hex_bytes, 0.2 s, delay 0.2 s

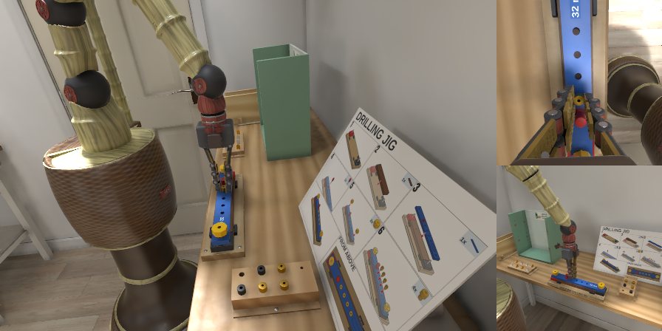R -122 412 677, -4 100 -2, -100 -4 -3, 14. Base. Camera 488, -6 47 88, 99 12 0

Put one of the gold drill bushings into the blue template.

802807815800800800F08800800800
